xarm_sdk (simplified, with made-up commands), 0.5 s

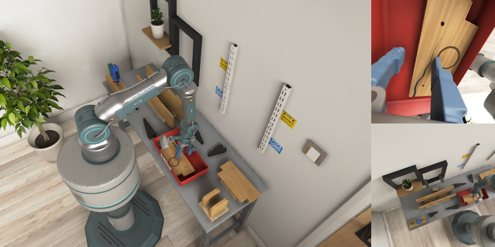R 367 -183 32, -25 10 -96, -90 35 27, 60. Base. Camera -306 -725 1373, 51 38 -77, 61 -79 2
arm.set_servo_cartesian([367.2, -183.3, 31.6, 164.3, 0.1, -111.2])
arm.set_gripper_position(571)
base.move(0.0, 0.0, 0.0)

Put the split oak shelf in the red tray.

arm.set_servo_cartesian([368.9, -184.1, 53.2, 165.7, 0.1, -111.1])
arm.set_gripper_position(505)
base.move(-0.1, 0.0, 0.0)
